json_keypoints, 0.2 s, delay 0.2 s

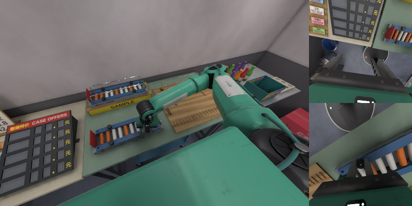R 394 -92 894, 1 0 -100, 34 94 0, 23. L 352 415 1172, 0 0 -100, 0 -100 0, 110. Base. Head -22 50. Camera 125 -24 1476, 60 -24 -77, -37 -93 0
{"right": {"points": [393.2, -91.8, 1014.1, 386.5, -112.0, 894.0, 401.1, -71.3, 894.1]}, "left": {"points": [352.0, 415.6, 1292.5, 351.9, 350.2, 1172.7, 351.8, 480.2, 1172.3]}, "base": [0.0, 0.0, 0.000], "head": [-0.384, 0.871]}

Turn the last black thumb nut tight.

{"right": {"points": [395.3, -95.6, 1014.4, 379.8, -102.3, 894.3, 412.7, -89.7, 894.6]}, "left": {"points": [352.2, 414.4, 1292.7, 352.0, 349.2, 1172.8, 351.9, 479.2, 1172.6]}, "base": [0.1, -0.2, -0.001], "head": [-0.383, 0.871]}
